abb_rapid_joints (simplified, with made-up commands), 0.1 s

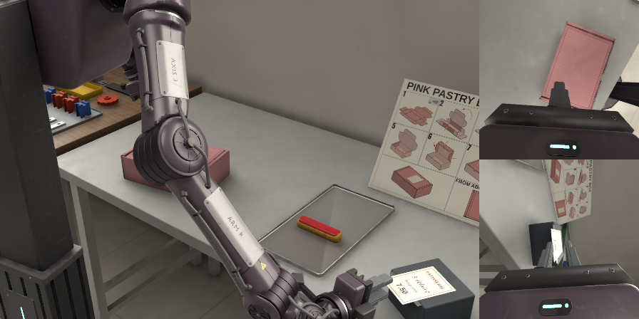R joints -41 21 29 45 12 62 -40, 112 -644 94, 90 -40 -15, 11 -12 99, 24. L joints 33 34 -49 87 -68 -25 36, 472 86 160, 9 -40 -91, -98 -22 0, 0. Torso joints 931. Base. Camera -761 -818 836, 77 41 -48, 46 -89 -2
T_ROB_R: MoveAbsJ [-41.2,21.3,28.8,45.4,12.2,61.8,-39.9], v10, fine, tool0;
T_ROB_R: g_MoveTo 23.8;
T_ROB_L: MoveAbsJ [33.3,34.5,-49.1,87.1,-67.8,-25.1,35.9], v10, fine, tool0;
T_ROB_L: g_MoveTo 0.0;
Set_torso [931.0];
Set_base [0.0,0.0,0.0];

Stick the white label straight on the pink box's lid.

T_ROB_R: MoveAbsJ [-35.3,24.2,27.5,37.3,11.0,63.8,-40.6], v400, fine, tool0;
T_ROB_L: MoveAbsJ [33.2,34.6,-49.1,87.3,-67.7,-25.1,35.8], v20, fine, tool0;
T_ROB_L: g_MoveTo 1.8;
Set_base [0.0,-0.1,0.0];
